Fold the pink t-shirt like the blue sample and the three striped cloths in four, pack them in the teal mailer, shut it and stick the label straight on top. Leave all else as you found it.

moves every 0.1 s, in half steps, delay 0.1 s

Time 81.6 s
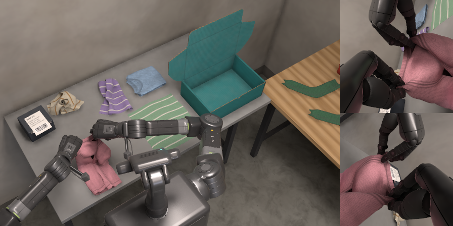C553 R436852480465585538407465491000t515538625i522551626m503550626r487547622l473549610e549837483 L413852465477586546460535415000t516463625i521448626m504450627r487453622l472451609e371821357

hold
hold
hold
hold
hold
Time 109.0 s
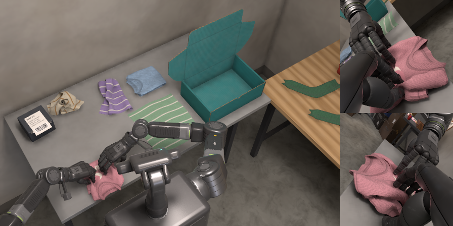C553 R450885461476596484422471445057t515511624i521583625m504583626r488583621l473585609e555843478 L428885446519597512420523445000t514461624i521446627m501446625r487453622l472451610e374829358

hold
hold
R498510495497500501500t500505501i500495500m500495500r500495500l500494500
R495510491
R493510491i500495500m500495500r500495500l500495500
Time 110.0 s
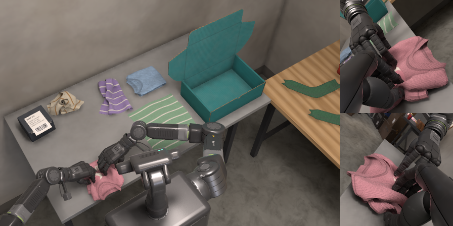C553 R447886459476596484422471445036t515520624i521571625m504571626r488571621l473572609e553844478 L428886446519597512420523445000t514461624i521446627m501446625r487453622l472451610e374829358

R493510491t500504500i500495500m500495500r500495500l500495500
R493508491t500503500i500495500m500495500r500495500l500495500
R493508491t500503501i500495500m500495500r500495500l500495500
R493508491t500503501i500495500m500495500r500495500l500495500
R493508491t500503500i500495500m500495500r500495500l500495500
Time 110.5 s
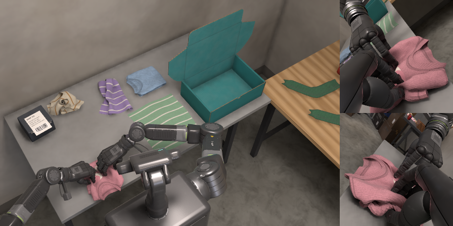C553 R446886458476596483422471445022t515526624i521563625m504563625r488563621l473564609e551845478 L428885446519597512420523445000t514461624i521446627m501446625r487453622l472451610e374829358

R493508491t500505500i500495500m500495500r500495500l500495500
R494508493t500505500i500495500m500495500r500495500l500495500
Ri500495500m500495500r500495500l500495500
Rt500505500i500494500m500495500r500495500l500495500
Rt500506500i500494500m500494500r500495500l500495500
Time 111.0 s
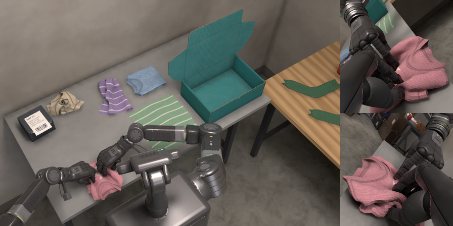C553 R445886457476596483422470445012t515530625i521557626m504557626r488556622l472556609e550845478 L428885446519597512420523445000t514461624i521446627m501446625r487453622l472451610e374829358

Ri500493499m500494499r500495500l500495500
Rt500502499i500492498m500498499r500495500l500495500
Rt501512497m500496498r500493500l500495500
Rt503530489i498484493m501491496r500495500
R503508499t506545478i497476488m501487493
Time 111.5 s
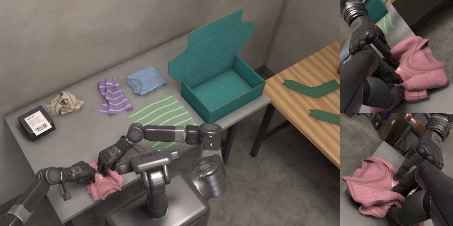C553 R444886457475595483422470445007t515532625i521554626m504554626r487549623l472549609e550846478 L428886446519597513420523445000t514461624i521446627m501446625r487453622l472451610e374829358

Rt507547473i497473485m501485492
hold
Ri497472486
R504504500m503485493 L503498499
R504500500t507545474 L503494499
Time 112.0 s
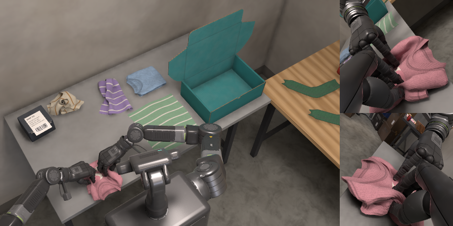C553 R445886457475595483422470445003t515535624i521554626m501553625r487549623l472549609e550846478 L429885446519597512420523445000t514461624i521446627m501446625r487453622l472451610e374829358

R504494502t507546473i497470485m504485493 L500488500499500502500
R503486503502500496500m504485493 L499484502
R500476504t507546473i497469484m504484492 L499478502499500502500
R500468506503500497500 L498472504499500502500e495478507
R499466508503500497500m500483491 L498468506498500504500
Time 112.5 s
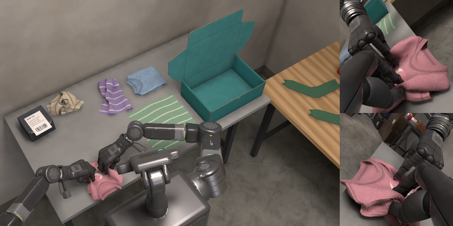C553 R445881458477596484421472445003t516536624i521554627m506553626r487548622l472549609e550843479 L428881447518598512420521444000t514461624i521446627m501446625r487453622l472451610e373826358

R498464510504500495500 L495468507
R495466511504500495500 L494470509498500504500
R495468513505500493500e486474514 L491472511
R495476513e487476512 L491474511498500504500
R496480509502500494500 L493480508
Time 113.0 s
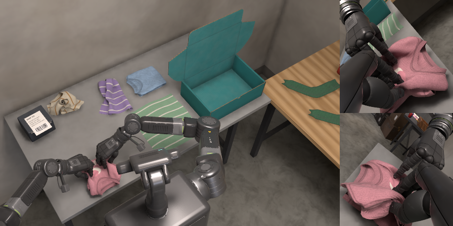C553 R443874461481597487420477444003t515536624i521554627m503553627r487548622l472549609e547838482 L426875449516598511419519444000t514461624i521446627m501446625r487453622l472451610e372822361

R500486506 L496486505
R500490504503500497500 L497492501
hold
hold
hold
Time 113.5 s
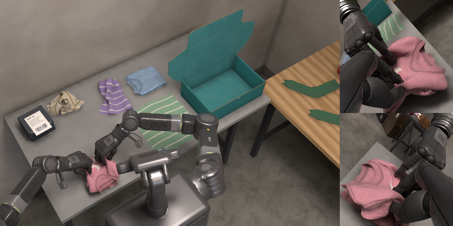C553 R443873462483598488420479443002t515536624i521554627m503553627r487548622l472549609e546836483 L425873450515598510419518444000t514461624i521446627m501446625r487453622l472451610e372821361

R502496501 L498494499497498501500
R500490500 L497488501
R498478504501502498500 L497478503498500504500
R498468506502500496500 L496470505498500504500
R497458507504500495500 L493458506498500506500
R494450509505500493500 L493450508496500505500
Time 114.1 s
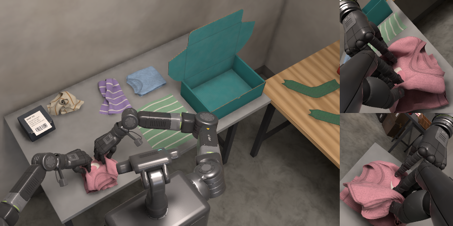C553 R442869463485598489420481443002t515536624i521554627m503553627r487548622l472549609e544833484 L425869451513599509419516444000t514461624i521446627m501446625r487453622l472451610e372818363

R494444509505500493500 L493442508496500505500
R494440509505500493500 L494440509496500505500
R497440507505500493500 L495440507495500507500e500460517
R497440507505500493500 L496438505e500458515
R498440506505500493500 L497438503496500505500
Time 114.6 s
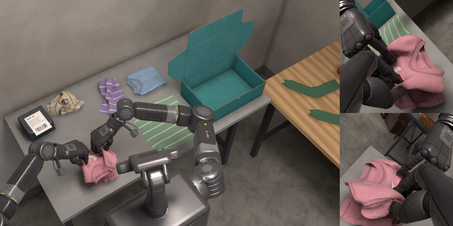C553 R441855465490599492419487443002t515536624i521554627m503553627r487548622l472549609e539826487 L423856453509599506418511444000t514461624i521446627m501445625r487453622l472451610e372810366

R498438504505500493500 L497438503496500505500
R499440502505502493500 L497440503498500506500
R500440504505502493500 L497440501498498506500
R500440504504500495500e483458506 L497440501496500505500
R501440503504500495500 L498442499496500505500
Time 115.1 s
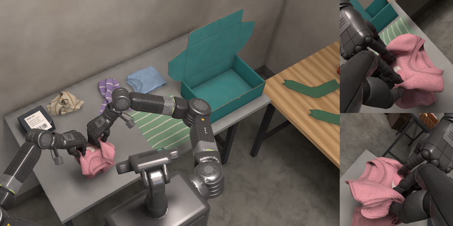C553 R440840467494600496418493443002t515536624i521554627m503553627r487548622l472549609e534817488 L422840454505600503418506443000t514461624i521446627m501445625r487453622l472451610e373802369

R502448501 L498448499
R502458501502500496500 L498458499
R503472499502500496500 L499470497e502480501
R504482500 L499480497499500502500
R504490500
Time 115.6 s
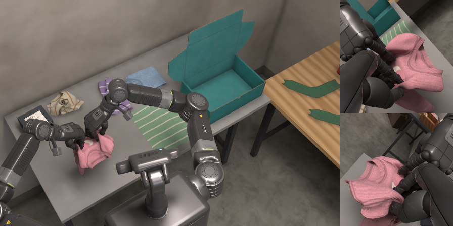C553 R440831467497600497418496443002t515536624i521554627m503553627r487548622l472549609e531811489 L422831455504600503418505443000t514461624i521446627m501445625r487453622l472451610e373797370

hold
hold
hold
hold
hold
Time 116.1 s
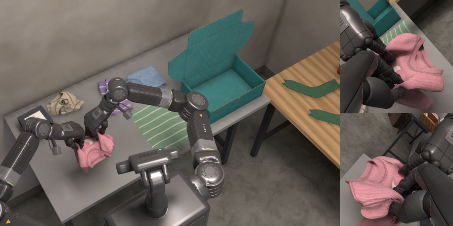C553 R440831467497600497418496443002t515536624i521554627m503553627r487548622l472549609e531811489 L422831455504600503418505443000t514461624i521446627m501445625r487453622l472451610e374797371

hold
hold
hold
hold
hold
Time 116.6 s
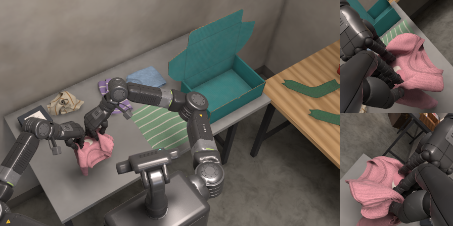C553 R440831467497600497418496443002t515536624i521554627m503553627r487548622l472549609e531811489 L422831455504600503418505443000t514461624i521446627m501445625r487453622l472451610e374797371

hold
hold
hold
hold
hold
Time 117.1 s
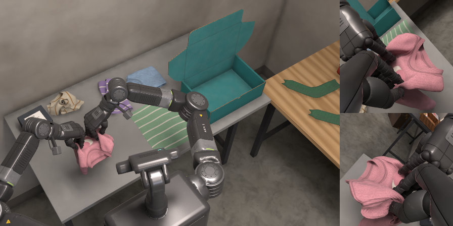C553 R440831467497600497418496443002t515536624i521554627m503553627r487548622l472549609e531811489 L422831455504600503418505443000t514461624i521446627m501445625r487453622l472451610e374797371

hold
hold
R504494502 L499494497
R504490500 L499488497
R503480499 L500478496
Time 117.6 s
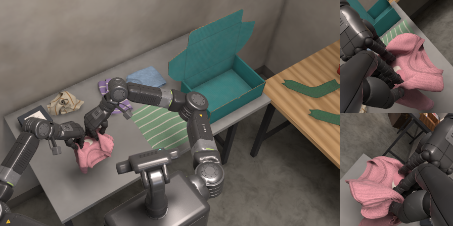C553 R440830467497600497418496443002t515536624i521554627m503553627r487548622l472549609e531810489 L422830455504600502418505443000t514461624i521446627m501445625r487453622l472451610e374797371

R503472497 L500470496
R503460497 L500456496500498500500
R503452497 L500446496501498498500
R503444497 L500438494501500498500
R505442498 L502436494501500498500
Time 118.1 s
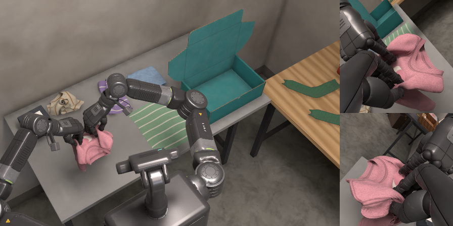C553 R440821466497600497418496443002t515536624i521554627m503553627r487548622l472549609e529806489 L422820454505600503418506443000t514461624i521446627m501445625r487453622l472451610e374793371

R505438498e493480497 L502434496501500498500e507468503
R503440497e486460497 L502434496503500499500
R503442497 L500436496503500499500
R503446497 L502440494501500498500
R503454497 L502446496501500498500
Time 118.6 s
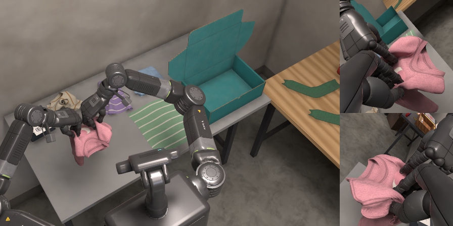C553 R440807466497600498418496443002t515536624i521554627m503553627r488548622l472549609e526797488 L422805454507600505418508443000t514461624i521446627m501445625r487453622l472451610e376787372

R503464497 L502458496
R503474497 L502470496
R504482500 L502480496
hold
hold
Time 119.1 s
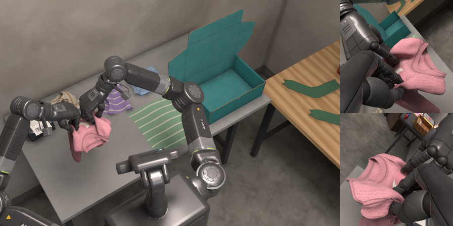C553 R440801465497600497418496443002t515536624i521554627m503553627r488547622l472549609e525794487 L423798454507600505418509443000t514461624i521446627m501445625r487453622l472451610e377784373

R503498499 L499496497
hold
hold
L501498498 B500499500
B501494499
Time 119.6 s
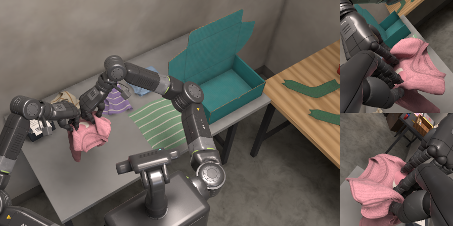C553 R440801465497600498418496443002t515536624i521554627m503553627r488547622l472549609e525794487 L423798454507600505418509443000t514461624i521446627m501445625r487453622l472451610e377784373

B501487497
B502480496
B503473494
B504465493
B504460492
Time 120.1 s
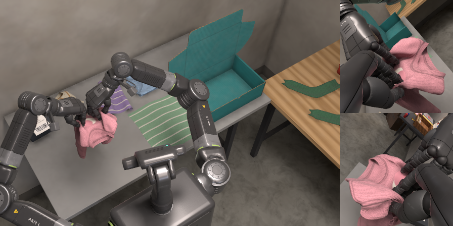C553 R448801472497600498417496444002t515536624i521554627m503553627r488547622l472549609e536794495 L431798461508600505417509445000t514461624i521446627m501445625r487453622l472451610e386784384

B504455491
B505450489
B505444488
B506441488
B506438487
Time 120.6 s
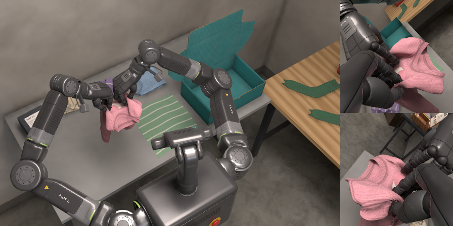C553 R473801492497600498415496447002t515536624i521554627m503553627r488547622l472549609e562794511 L455798481508600505415509448000t514461624i521446627m501445625r487453622l472451610e408784406

B506435486
B506432486
B507432486
B507431485
B506430485
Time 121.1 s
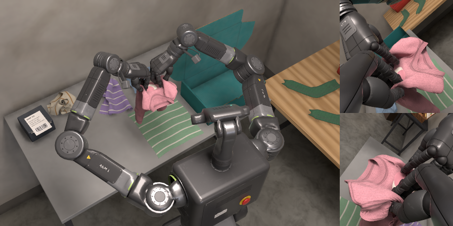C553 R510801518497600498412496452002t515536624i521554627m503553627r488547622l472549609e597794531 L492798509508600504412509453000t514461624i521446627m501445625r487453622l472451610e438784434

B506431486
B506434486
B506436486
B506438487
B506441488
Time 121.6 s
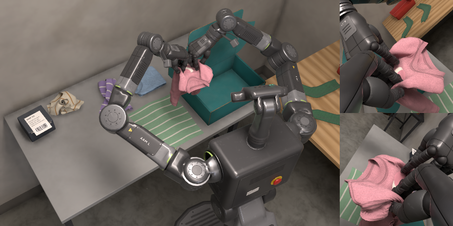C553 R546801540497600498410496457002t515536624i521554627m503553627r488547622l472549609e633794548 L527798532508600504410509457000t514461624i521446627m501446625r487453622l472451610e469784460

B505446489
B505452490
B504457491
B504463492
B503468493
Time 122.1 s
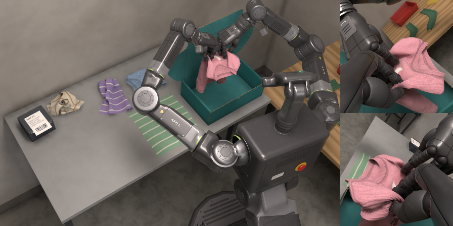C553 R572801555496600498408496460002t515536624i521554627m503553627r488547622l472549609e659794560 L553798547508600503408509461000t514461624i521446627m501446625r487453622l472451610e491784477

B503475495
B502481496
B501488498
hold
hold
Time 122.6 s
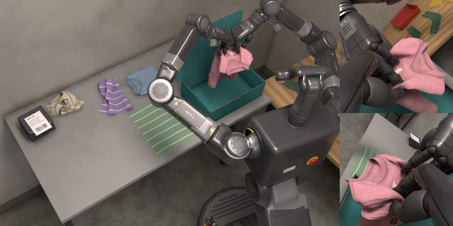C553 R581801560496600498408496461002t515536624i521554627m503553627r488547622l472549609e668794563 L562798552508600503408508462000t514461624i521446627m501446625r487453622l472451610e500784483

hold
hold
hold
hold
hold
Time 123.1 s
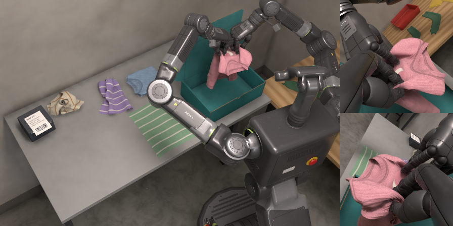C553 R580801560496600498408496461002t515536624i521554627m503553627r488547622l472549609e668794563 L561798552508600503408509462000t514461624i521446627m501446625r487453622l472451610e499784483

hold
hold
R501498498 L501498498
hold
hold
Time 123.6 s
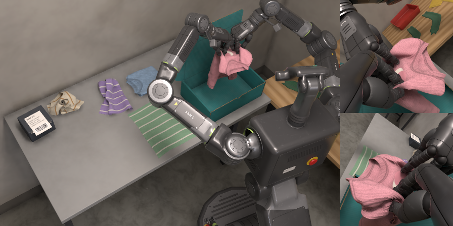C553 R580801560497600498408496461002t515536624i521554627m503553627r488547622l472549609e668794563 L561798552508600503408509462000t514461624i521446627m501446625r487453622l472451610e500784483

Lt506461478i497527487m504512494
hold
R506500500500498500500 L507498499500498500500t507459476i497528486m503513493
R512502503 L513500499500496500500t507456472i496530484m501515492
R522504509501496498500 L525502502500492500500
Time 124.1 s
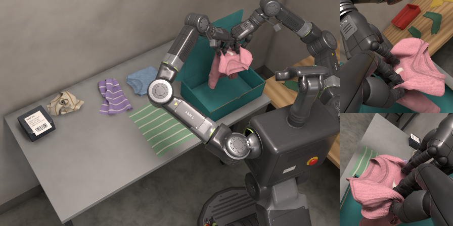C553 R581801560496600498408495460002t515536624i521554627m503553627r488547622l472549609e669795563 L562798552509600503409510460000t515461624i522446627m502445626r487453622l472451610e499784483

R533508514502492496500 L536504506499488502500t506462479i497526488m503512494
R546514521502488496500 L548510509502484501500t506463480
R551522523502488496500 L556514512502482501500t506459476i497528486m504513493
R553528524502490496500 L558520511500482500500t507456472i497530484m502515492
R548530520502490494500 L553522509500482500500e513488512
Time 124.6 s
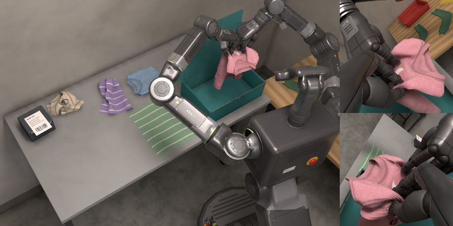C553 R591806565498600499412497453002t515536624i521554627m503553627r488547622l472549609e675799564 L573802555508600505414510449000t514461624i521446627m502445626r487453622l472451610e502783486

R543534516502492494500 L547526506503482499500e510490508
R536534513503494497500 L537528504503484499500e507492505
R527540507 L528534501501488498500
R522544505502500496500 L520540498501490498500
R519556501 L517550496503492499500
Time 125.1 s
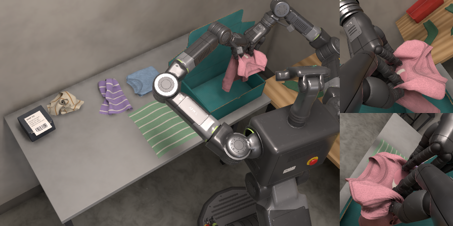C553 R599814568499600500414499449002t515536624i521554627m503553627r488547622l472549609e682804563 L582809556509599506421511440000t514461624i521446627m501446626r487453622l472451610e503782487

R517562500502502496500e528528494 L515558495503492499500
R515568500e533530492 L513564495503494497500
R513566499503504499500 L510566496503494497500
R512562498501504498500 L506562496
R507552499501504498500 L503554497501496498500
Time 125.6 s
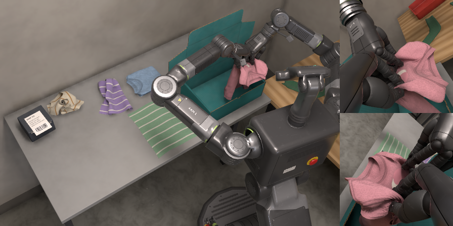C553 R602829568501600501413501450002t515536624i521554627m503553627r488547622l472549609e688812561 L585824556510599509424514436000t514461624i521446627m501446626r487453622l472451610e502788488

R500540506502504496500 L497540503500496500500
R491528516503504497500 L487530512500496500500e499512502
R482520529503504497500 L476520527e502510505
R473518539 L468520537500496500500
R470520542502504496500 L467522538
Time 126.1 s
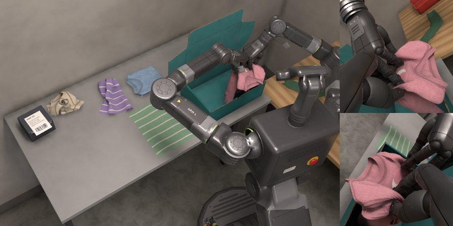C553 R600838573502600501412503452002t515536624i521554627m503553627r488547622l472549609e686815561 L583834561511599509426514434000t514461624i521446627m501445626r487453622l472451610e502792489

R473520539 L469522535
R476522533 L473524530
R479526530 L476528527501498503500
R482528527503504499500 L477530525
R483528526 L479532524500496500500
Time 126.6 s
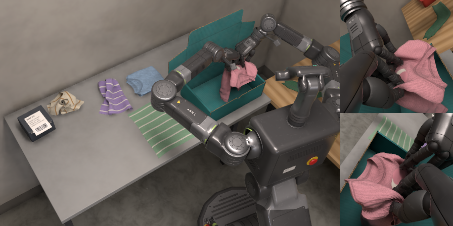C553 R594844581503600501412503453002t515536624i521554627m503553627r488548622l472549609e678816563 L577840569510599509427514434000t514461624i521446627m501445626r487453622l472451610e502798491

R486526523 L481528520
R488524519 L485524515
R493516512 L488516508
R495510507 L492510503
hold
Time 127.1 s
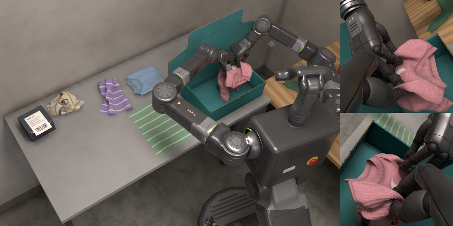C553 R591849585503600502411504454002t515536624i521554627m503553627r488548622l472549609e675818563 L574846573511599509427514433000t514461624i521446627m501445626r487453622l472451610e503802492

hold
hold
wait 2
R502498501500502500500
R502496501 L497496497
R503492499 L497492497
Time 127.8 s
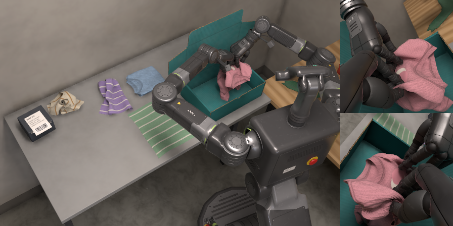C553 R591849585503600501411503454002t515536624i521554627m503553627r488548622l472549609e675818563 L574846573511599509427514433000t514461624i521446627m501445626r487453622l472451610e503802492

R503484497 L498482495e499484497
R505472493 L501470492
R506462491e506476502 L503458488
R509450489 L506446485
R512442486 L507436483
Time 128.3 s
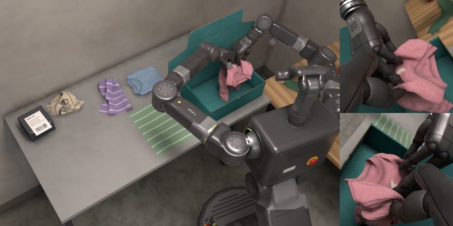C553 R592843584503600501411503454002t515536624i521554627m503553627r488548622l472549609e676814563 L575839572511599510427515433000t514461624i521446627m501445626r487453622l472451610e503797491

R514438482 L510432480
R514436482 L509430478
R515434480 L511430479
R515432478e502480501 L512428477e505458493
R517428479e506464500 L512424475e507454492
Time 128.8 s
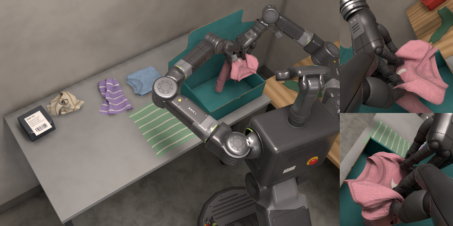C553 R595828580503600501411503454002t515536624i521554627m503553627r488547622l472549609e678809563 L578824568511599509428515433000t514461624i521446627m501445626r487453622l472451610e503790490

R518426477e506458500 L513420473
R521426476e509458499 L516422472
R521432474e507466499 L517426470
R522438472 L517436468
R524446467 L521444465
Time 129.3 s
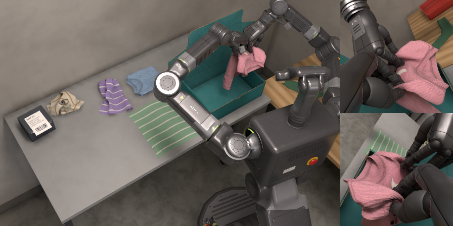C553 R600810573503600501411503454002t515536624i521554627m503553627r488548622l472549609e680800563 L583805561511599510428515433000t514461624i521446627m501445626r487453622l472451610e505780488

R527460461 L523458460
R533472455 L528468453
R539480447 L533478445
R543488442 L538484438e502470484
R543494442 L540490439
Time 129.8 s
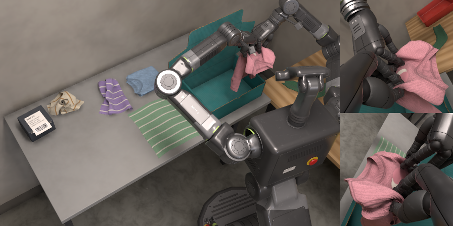C553 R608805561503600502411503454002t515536624i521554627m503553627r488548622l472549609e687799561 L591800549511599510428514433000t514461624i521446627m501445626r487453622l472451610e505774485

R540508445 L536504443
R536530450 L532528448
R528550462 L524548458
R518562477e538528487 L512560475
R506566491e531528489 L502564490
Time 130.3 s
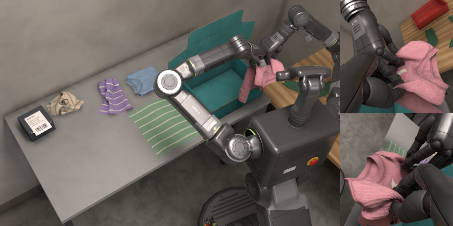C553 R614814552503600502411503455002t515536624i521554627m503553627r488548622l472549609e698804558 L597810540511599510428514433000t514461624i521446627m501445626r487453622l472451610e505773484

R497568503 L493568501
R491568511 L488566508
R485560520 L481558516e492526503
R479546530 L474544526
R470536542 L464534539
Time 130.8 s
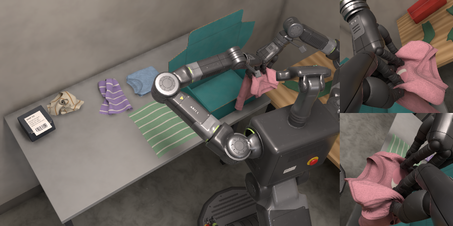C553 R612827556503600501411503454002t515537624i521554627m503553627r488548622l472549609e699810558 L595823544511599509427514433000t514461624i521446627m501445626r487453622l472451610e503780486

R463532550 L459532548
R461532553 L457532552
R462532551 L458534550
R464534550 L461534549
R466534547 L462536545
